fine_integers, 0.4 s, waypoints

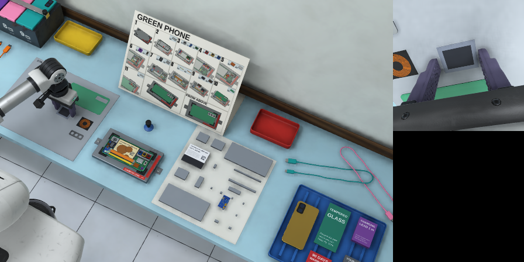R 693 251 12, 0 0 -100, 0 100 0, 54. Base. Camera -30 -568 1627, 46 20 -86, 46 -89 4
69273,25131,1221,17,-31395,71,5383,0,0,0

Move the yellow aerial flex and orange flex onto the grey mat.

68805,23628,4136,64,-31348,117,5423,-23,-30,1
